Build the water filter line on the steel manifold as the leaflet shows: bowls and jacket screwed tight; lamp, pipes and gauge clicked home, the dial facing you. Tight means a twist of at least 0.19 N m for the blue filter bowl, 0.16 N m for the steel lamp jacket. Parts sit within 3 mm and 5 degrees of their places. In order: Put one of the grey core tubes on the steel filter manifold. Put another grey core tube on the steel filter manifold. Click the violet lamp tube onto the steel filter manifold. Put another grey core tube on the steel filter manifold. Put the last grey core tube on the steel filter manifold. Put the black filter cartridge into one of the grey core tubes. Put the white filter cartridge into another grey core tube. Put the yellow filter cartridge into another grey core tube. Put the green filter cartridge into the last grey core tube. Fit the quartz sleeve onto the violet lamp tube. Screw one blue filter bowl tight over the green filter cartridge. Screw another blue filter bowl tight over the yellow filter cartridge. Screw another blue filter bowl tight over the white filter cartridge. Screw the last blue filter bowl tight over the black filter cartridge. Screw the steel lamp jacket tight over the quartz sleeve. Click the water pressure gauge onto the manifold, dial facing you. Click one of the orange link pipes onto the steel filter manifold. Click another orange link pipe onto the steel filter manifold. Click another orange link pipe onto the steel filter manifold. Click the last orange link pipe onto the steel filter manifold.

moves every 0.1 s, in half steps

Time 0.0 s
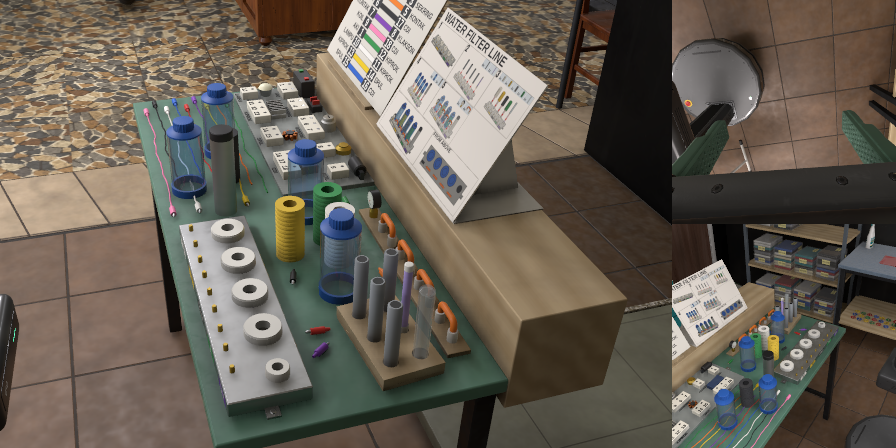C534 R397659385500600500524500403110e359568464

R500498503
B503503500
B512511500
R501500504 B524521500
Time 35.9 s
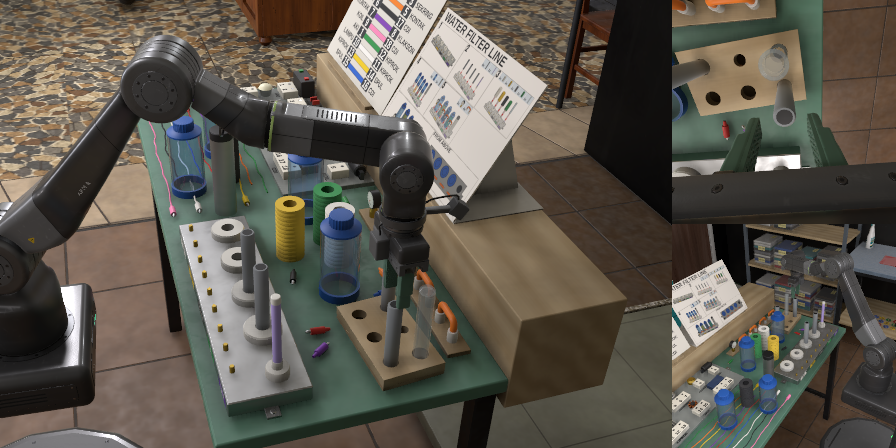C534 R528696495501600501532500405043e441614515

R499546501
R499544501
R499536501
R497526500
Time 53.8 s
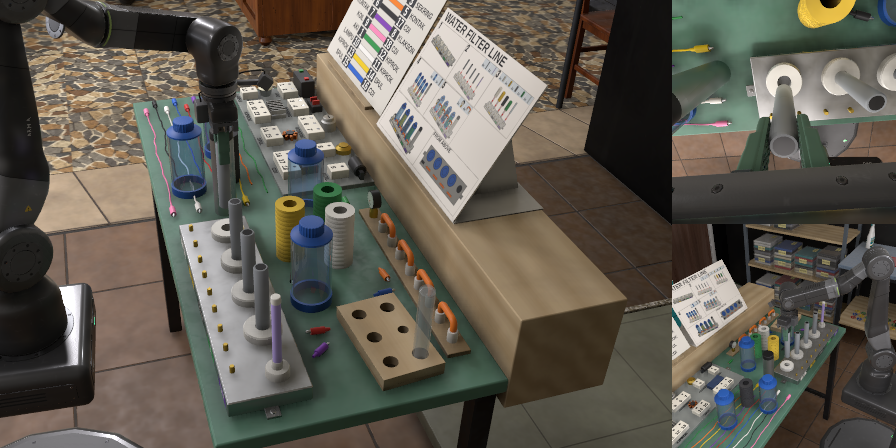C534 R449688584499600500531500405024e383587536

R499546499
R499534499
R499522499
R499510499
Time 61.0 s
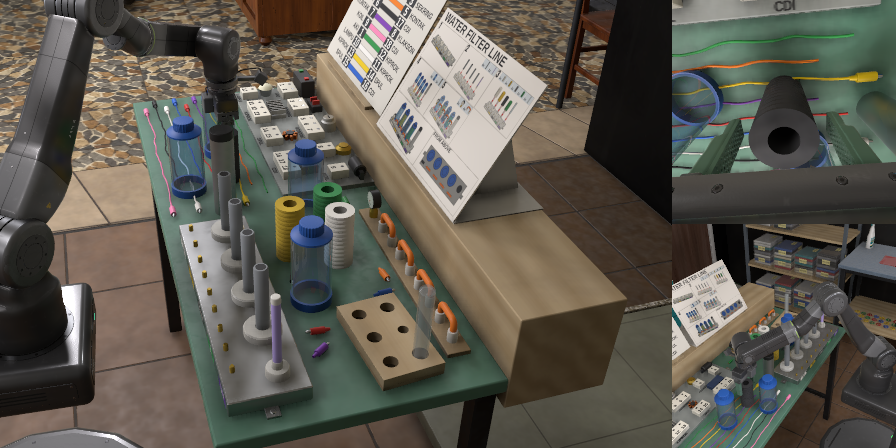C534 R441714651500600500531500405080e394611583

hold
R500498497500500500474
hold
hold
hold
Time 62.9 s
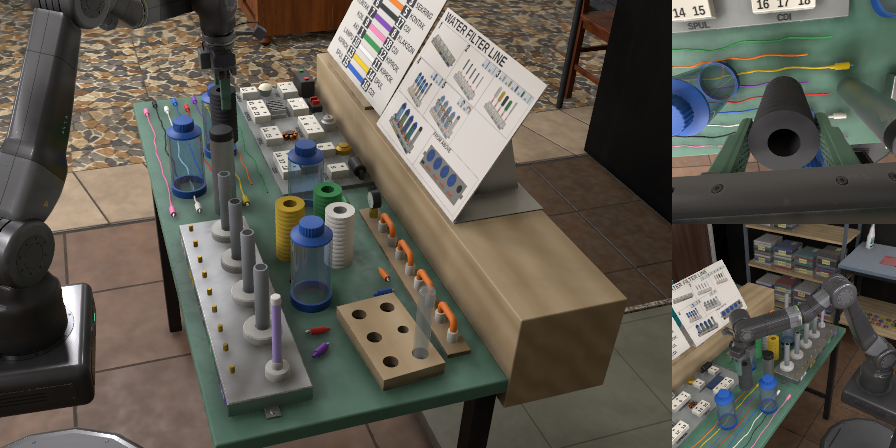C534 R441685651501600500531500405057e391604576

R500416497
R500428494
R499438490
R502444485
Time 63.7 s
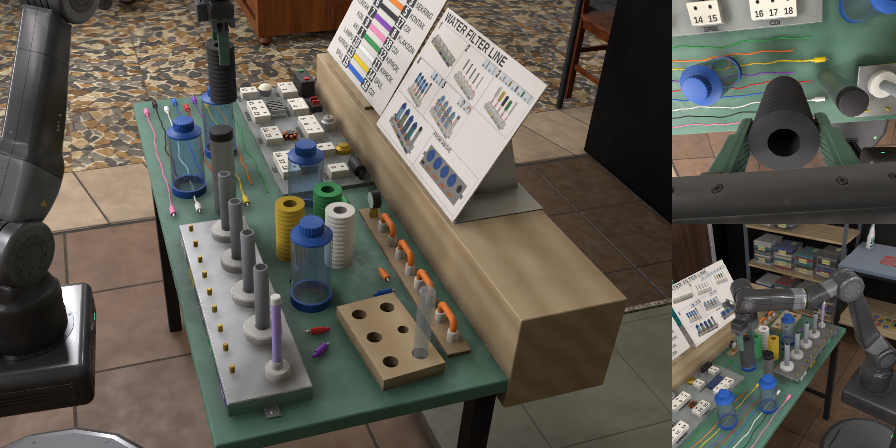C534 R443659645501600500531500405057e389600568

R508468447
R510474442
R512478433
R515484424
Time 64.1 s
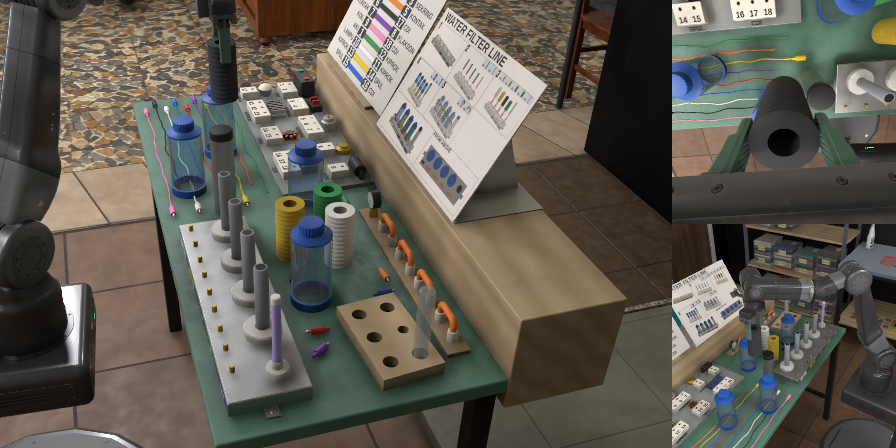C534 R445653632501600500531500405057e388595559

R515490416
R517496412
R517500403
R519506396
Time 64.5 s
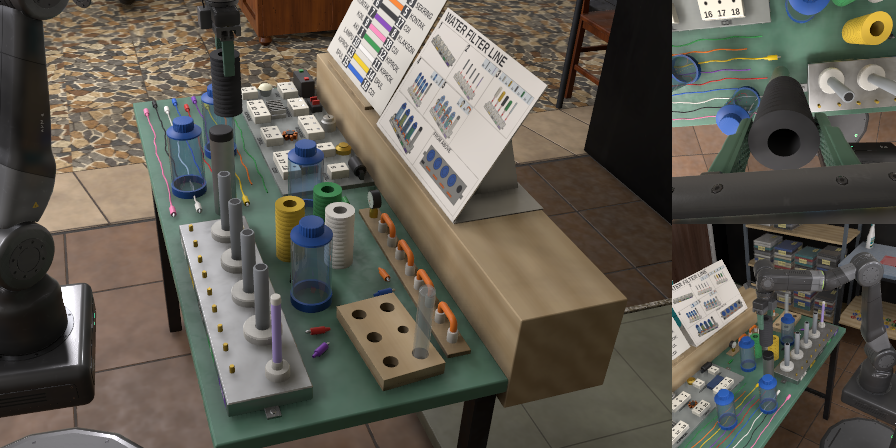C534 R449653613500600501531500405057e385590546

R519510390
R521512392
R521512392
R521512392
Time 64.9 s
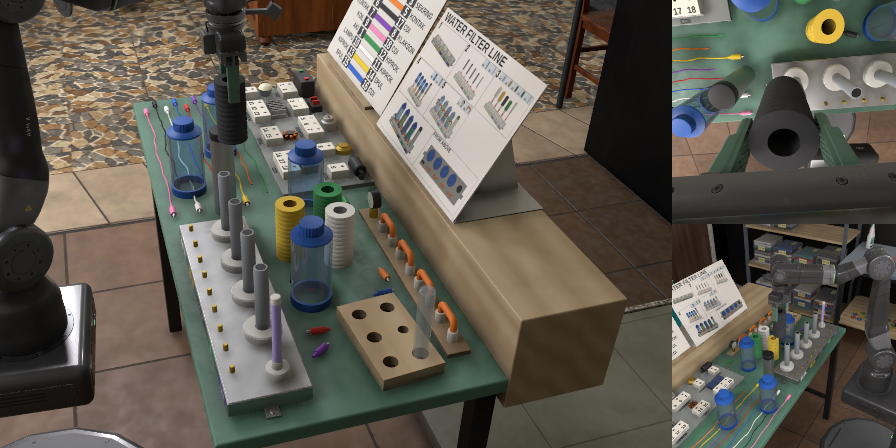C534 R454656589500600501531501405057e381587533

R521512392
R521512392
R522514393
R522514393
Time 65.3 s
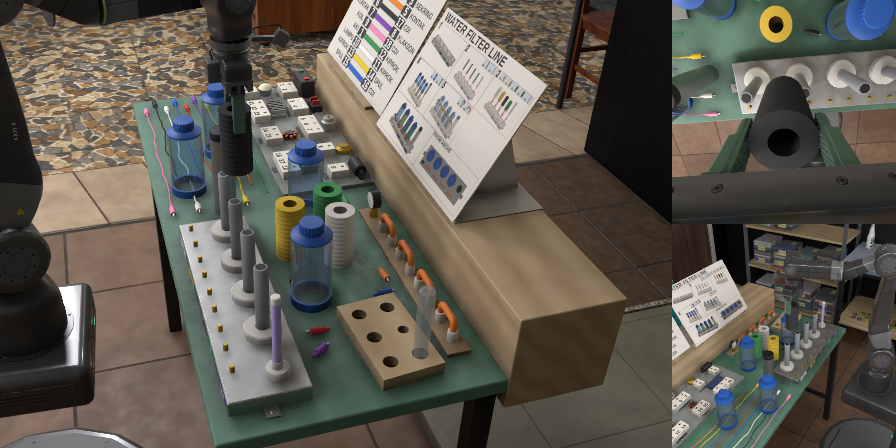C534 R459659566500600501531501405057e377585526

R519512396
R519512402
R518512413
R516512426
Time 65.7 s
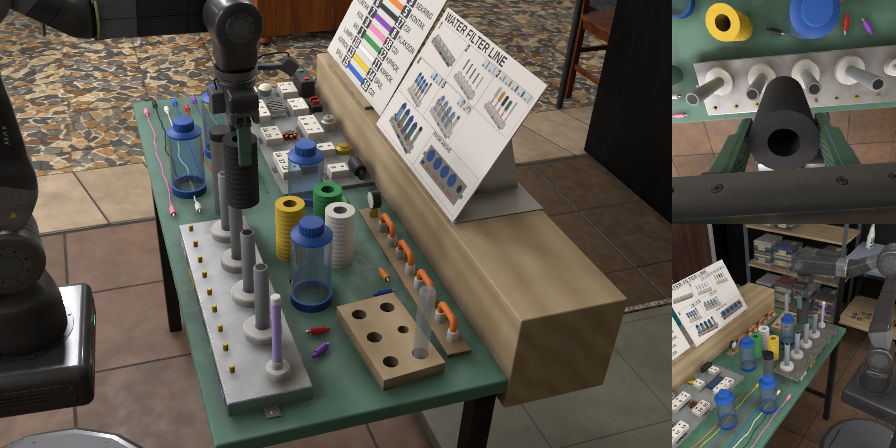C534 R464663545500600501531501405057e375585522

R513514440
R509520457
R505522476
R502518490
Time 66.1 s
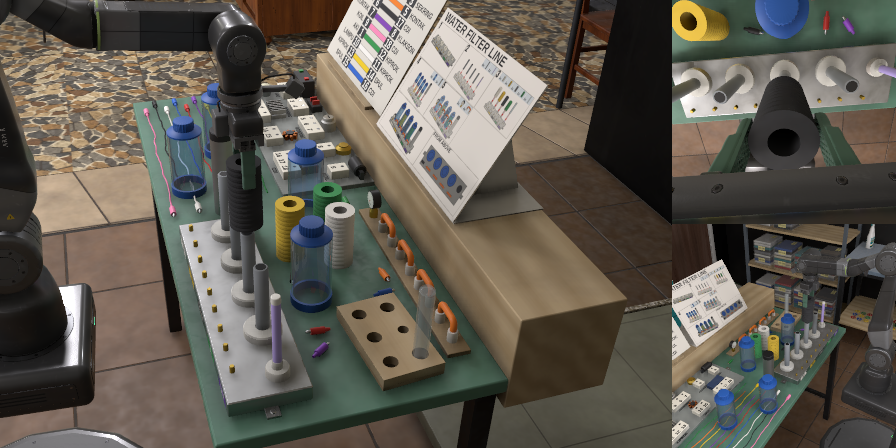C534 R466667535500600501531500405057e377585522

R500508497
hold
hold
R499506501
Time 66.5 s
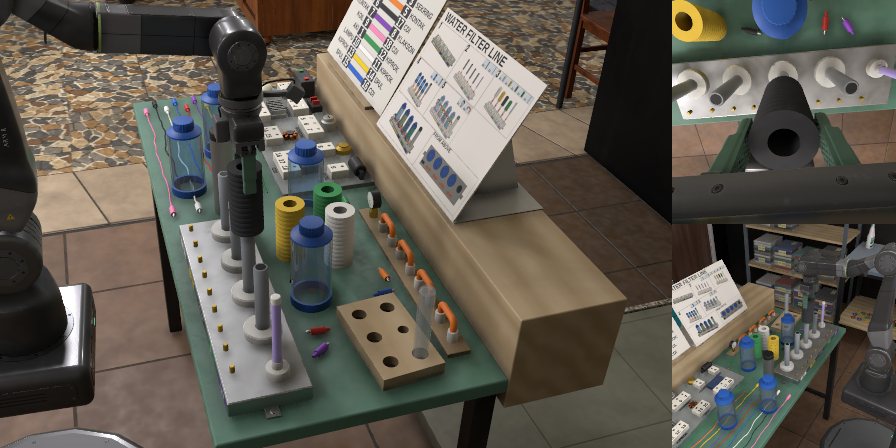C534 R466668534501600500531500405057e377585522

R497512503
R497514503
R499514501
R500516500
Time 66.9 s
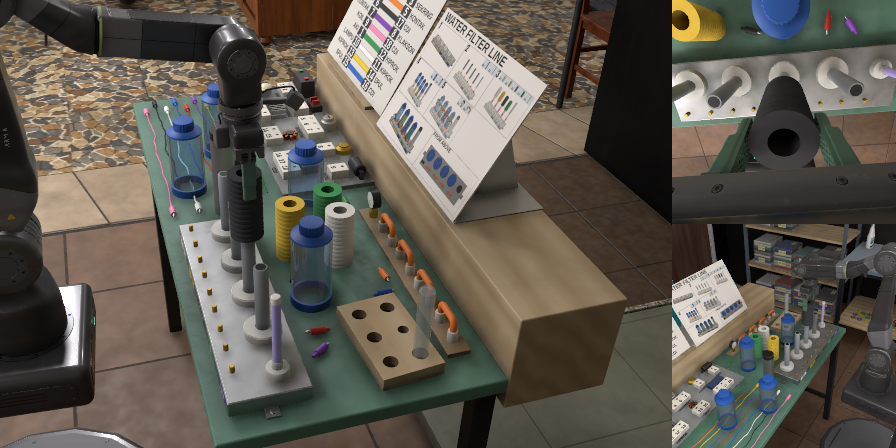C534 R466672535501600500531500405057e378585522

R500518500
R497528500
R497542500
R499560499
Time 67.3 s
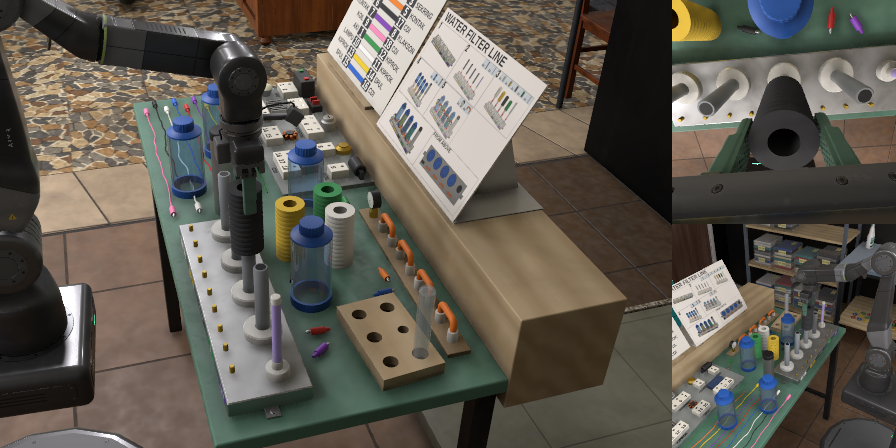C534 R466680535501600500531500405057e380586523

R500570500
R497570500
R497562500
R499548499
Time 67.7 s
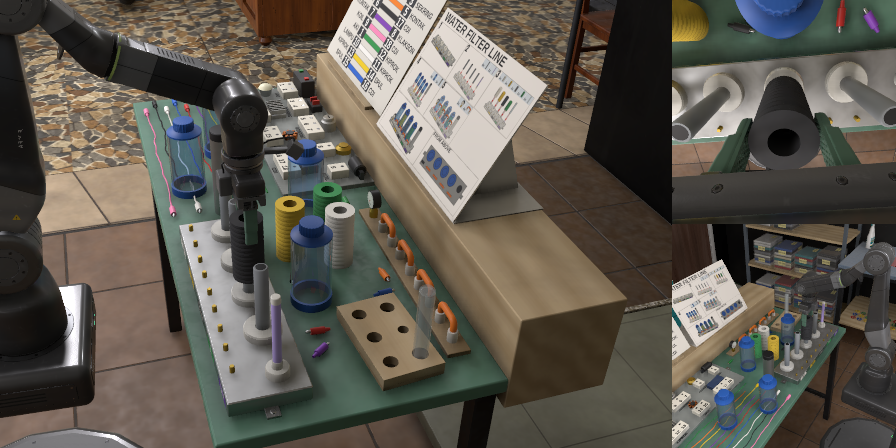C534 R466695535500600500531500405057e387587525

R499538499
R497528500
R497520500
R500514500
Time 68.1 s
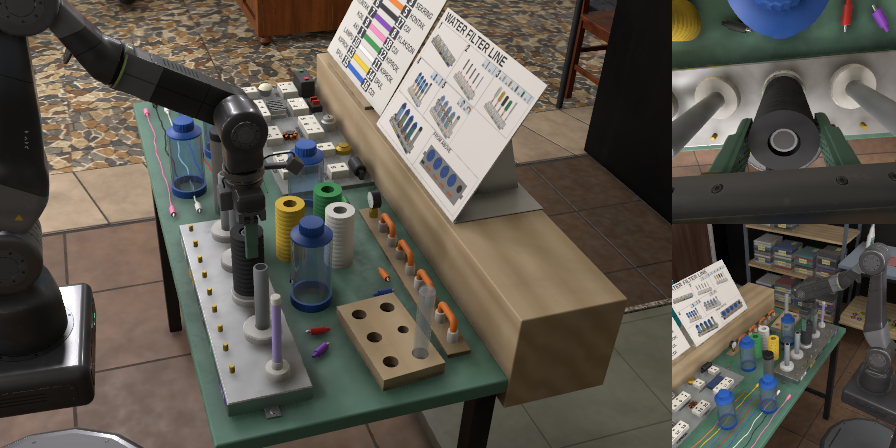C534 R466701535501600500531500405057e391588526

R500512500
hold
hold
R497502500500500500518
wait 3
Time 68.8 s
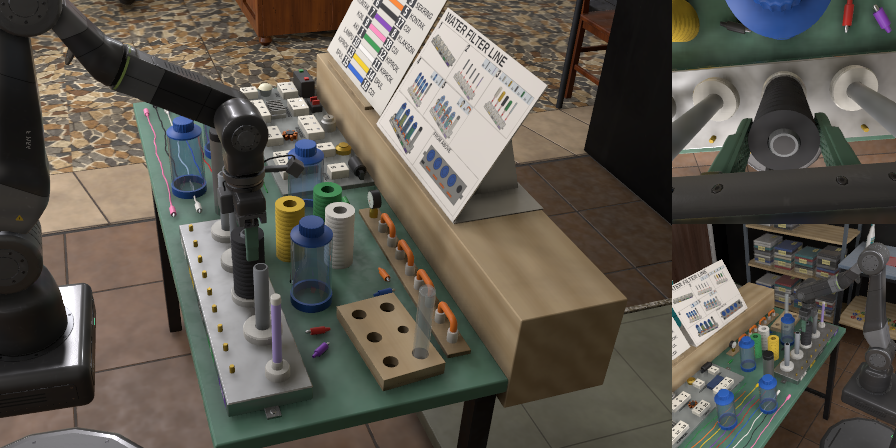C534 R466702535501600500531500405057e392588527

hold
hold
R499500499
hold
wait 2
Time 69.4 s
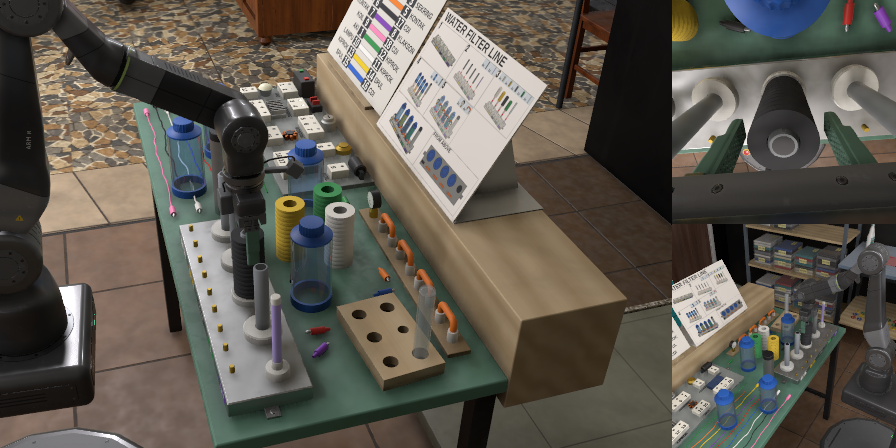C534 R466703535501600500531500405075e392588527

R500484500
R500466500
R499452501
R500444503500500500504
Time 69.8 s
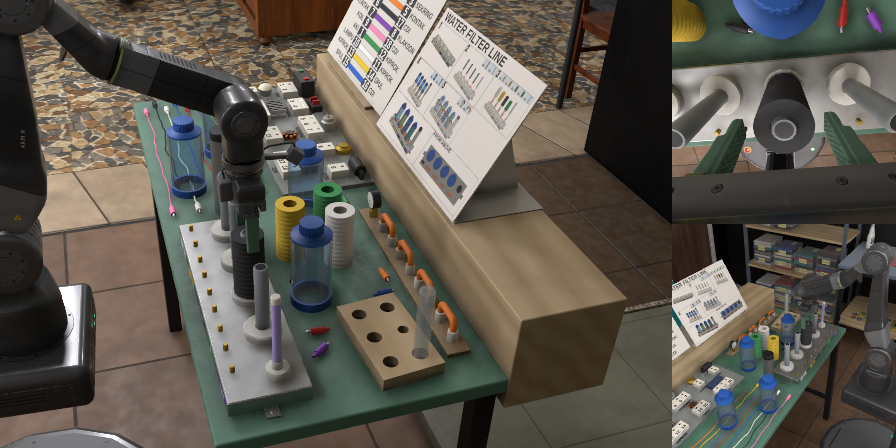C534 R466695535501600500531500405075e389587526

R511444512500496500500
R523450522500490500500
R538462536500484500500
R550474546500478500500
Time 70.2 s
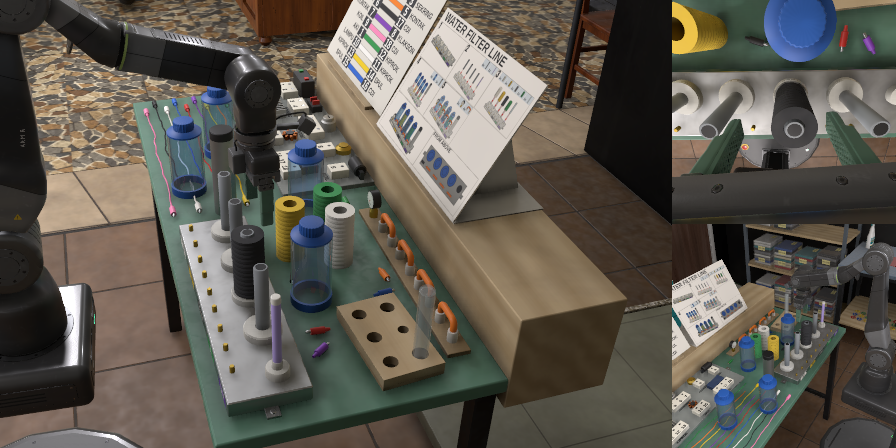C534 R472685541501600500540500408079e388587526

R561484558500470500500
R569492567500466500500
R572496567500466500500
R571500566500466500500
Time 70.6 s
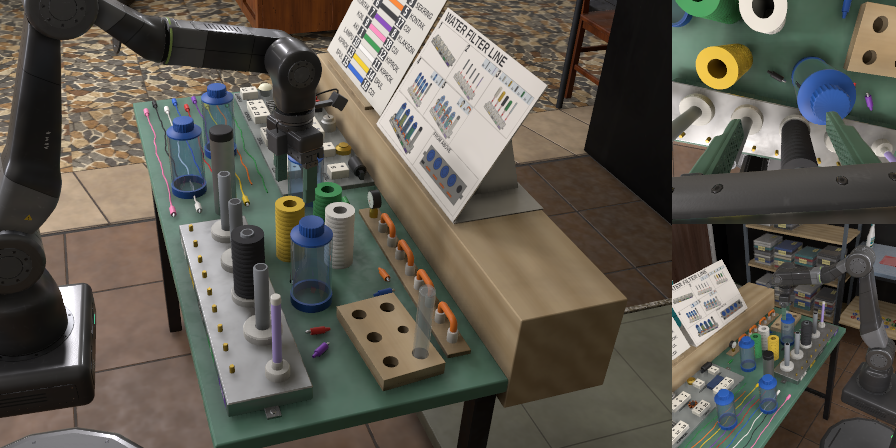C534 R488683556500600500562500421079e401592534

R564504561500468500500
R555510555501472499500
R549516548501476499500
R542524540501476499500
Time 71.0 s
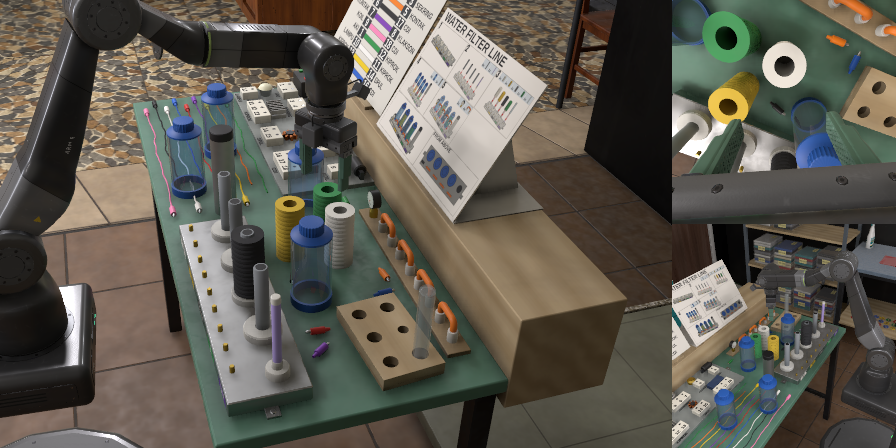C534 R500686568500600500577500436079e414599542

R537534534500478500500
R528540528500482500500
R520542519501488499500
R511542512501492499500
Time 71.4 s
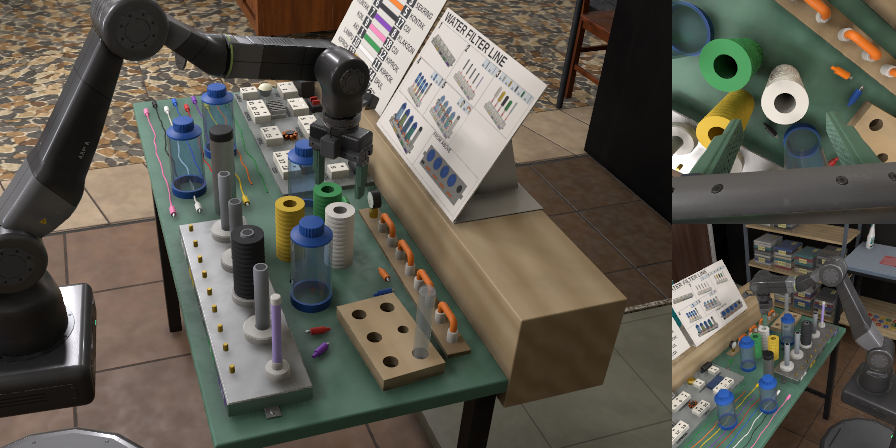C534 R506695573500600500584500446079e422605547

R504534504
R500524500
R499510499
hold
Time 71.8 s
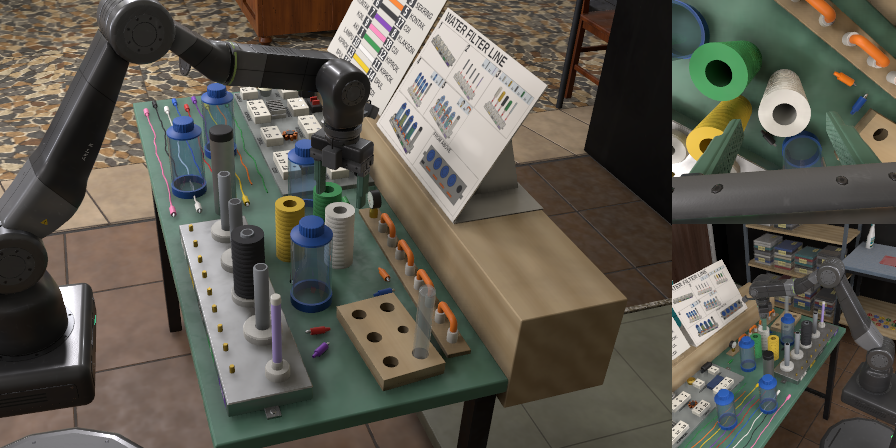C534 R506700574500600500585500447079e424606549

hold
R499510499
R499522499
R499534499
R497542497
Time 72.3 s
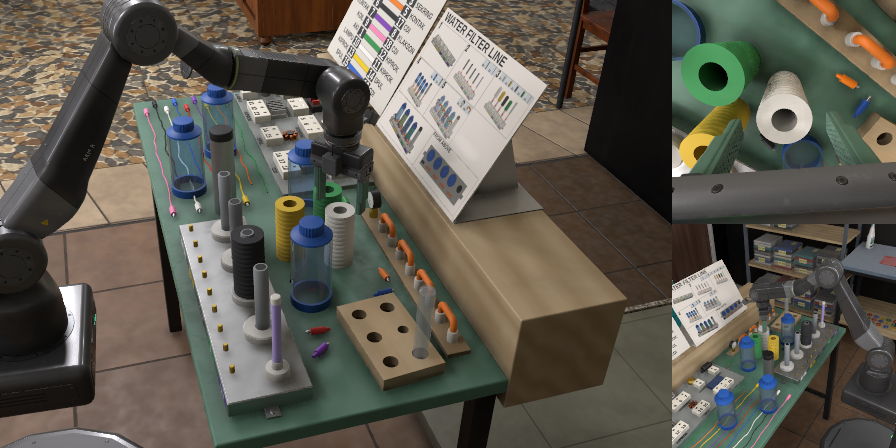C534 R506705574500600500585500447079e426608549

R497540497
R499532499
R499524499
R499516499
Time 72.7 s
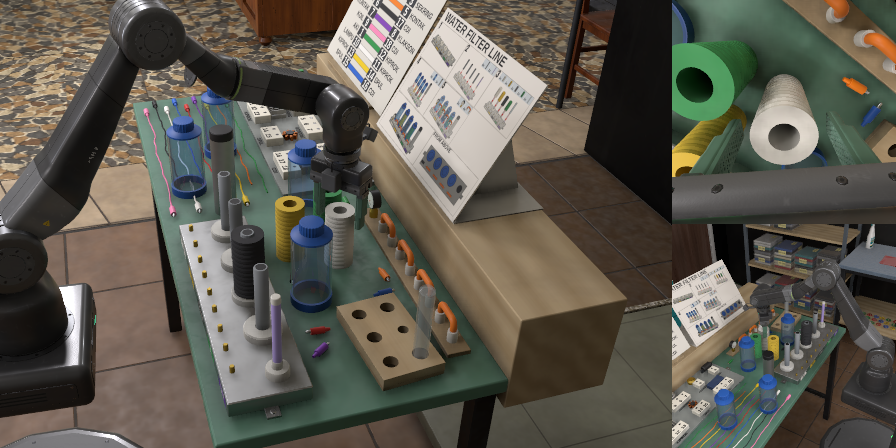C534 R506713574500600500585500447079e428610551

R499508499
hold
hold
R499498499500498500475
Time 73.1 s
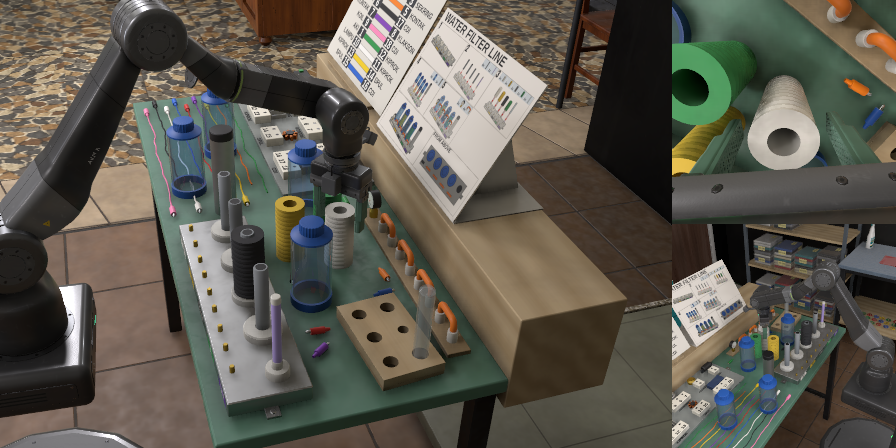C534 R506714574500600500585500447079e428610551

hold
hold
hold
hold
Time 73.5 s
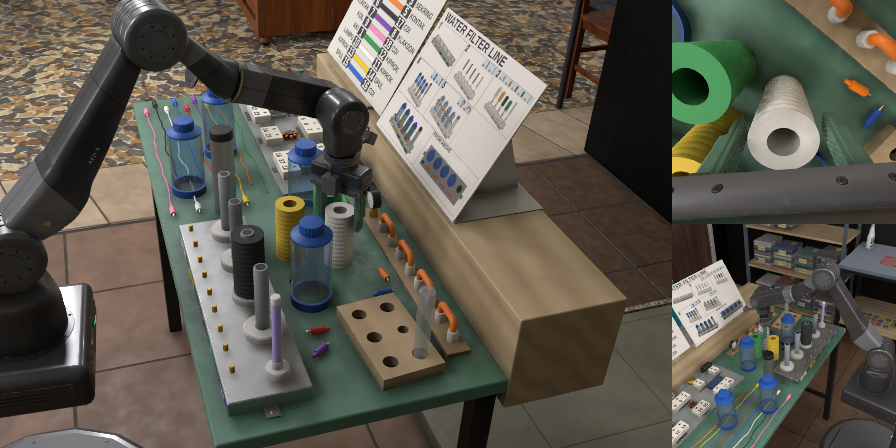C534 R506714574500600500585500448060e428610551

hold
hold
hold
R497484500500500500495
R497466500
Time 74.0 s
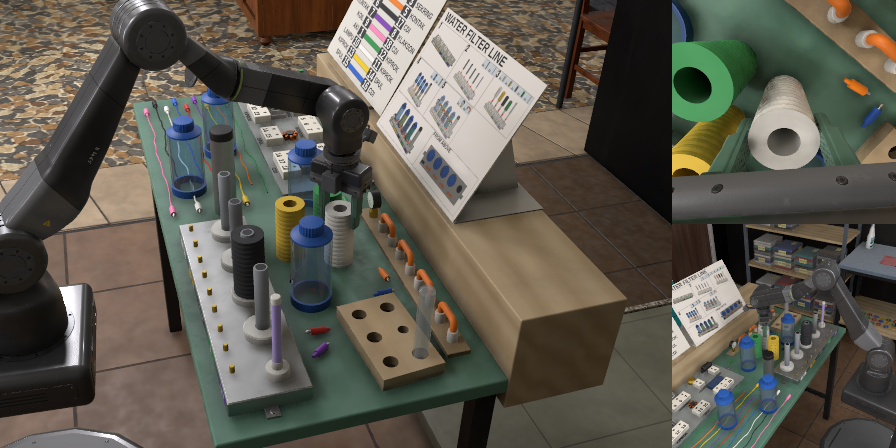C534 R506712574500600500585500448057e428610551

R499444499501504499500
R499432499500508500500
R497426500500512500500
R496426501500514500500
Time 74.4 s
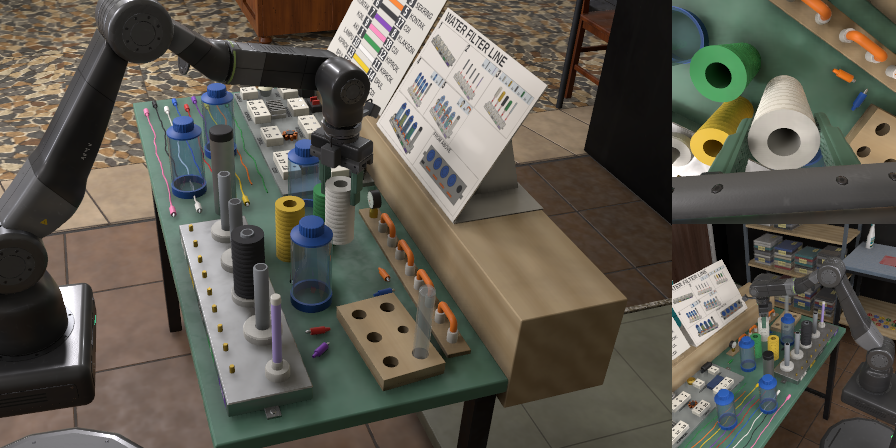C534 R506697574500600500581500442057e424606548

R489424499500518500500
R482426501500520500500
R474432504500518500500
R470442506500516500500
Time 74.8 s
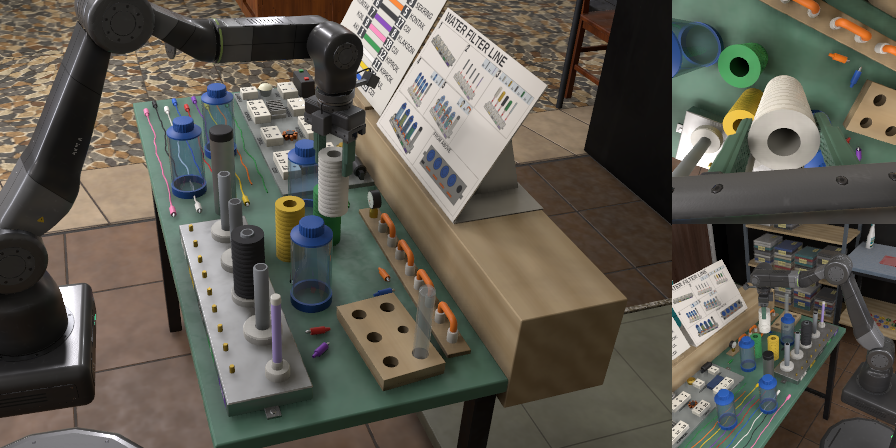C534 R502682575500600500572500431057e417601546

R464450505501516501500
R459456505501516501500
R452460506500518500500
R444462510500518500500
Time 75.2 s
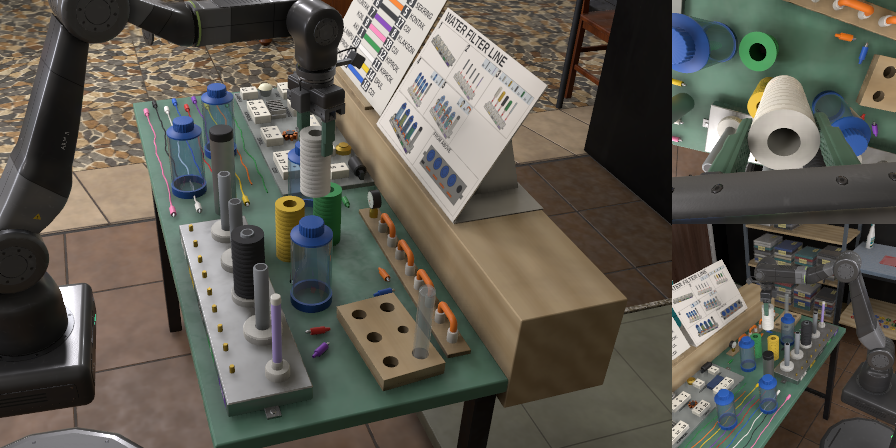C534 R492673576500600501563500422057e409596543

R434468511499518501500
R427474512499520501500
R417478513500522500500
R409482515501524501500
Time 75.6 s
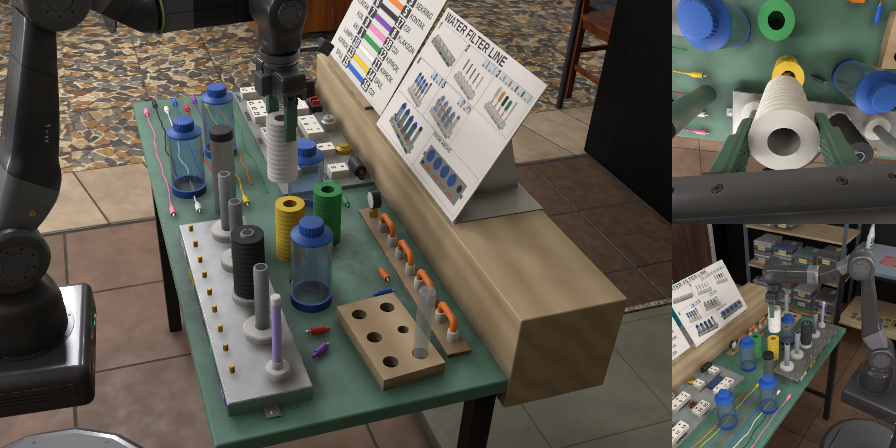C534 R476668579500600500549500413057e396591539

R407484517501526501500
R410486517500524500500
R419488515500518500500
R432492511501512501500
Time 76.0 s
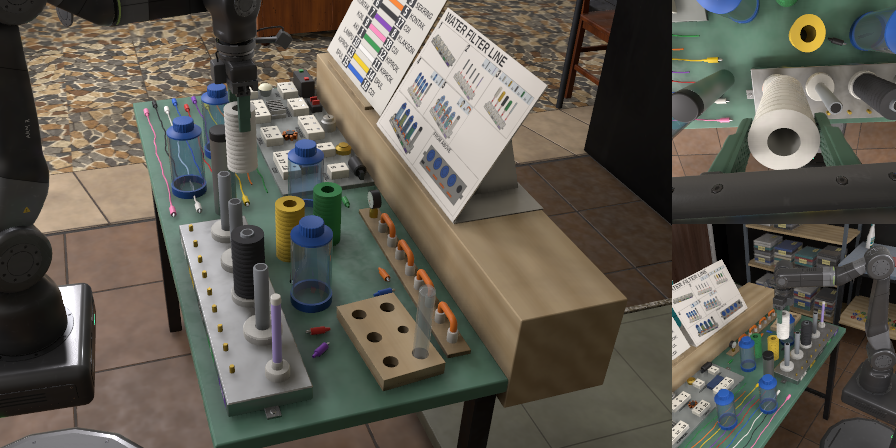C534 R457665583501600500535500406057e383587533

R446500509501508501500
R457508506
R476514503
R490516501
